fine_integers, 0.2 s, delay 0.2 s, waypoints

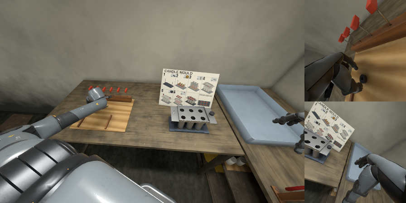R 515 -328 298, 0 -1 -100, 99 15 -1, 96, tips 17 -13 122, 29 106 123, 6 107 125, -18 107 121. L 388 680 65, -28 19 -94, -39 -92 -7, 25, tips 17 -18 123, 26 -75 125, 6 -44 75, -13 -40 66. Base. Head 27 45. Camera 123 38 647, 63 32 -70, 46 -89 0
51451,-32821,29801,20473,23774,-170,9600,1694,-1275,12193,2906,10600,12348,560,10705,12459,-1798,10688,12105,38819,67961,6477,-29167,5769,4779,2476,1690,-1803,12310,2605,-7459,12468,560,-4398,7471,-1310,-4020,6649,0,0,0,4726,7786

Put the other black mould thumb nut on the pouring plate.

51432,-32854,29802,20476,23778,-175,9600,1682,-1267,12195,2905,10593,12350,560,10697,12462,-1797,10676,12109,38380,68417,5162,-29112,5781,4746,2563,1698,-1793,12311,2577,-7457,12469,560,-4399,7481,-1321,-4018,6658,-3,16,-10,4721,7787
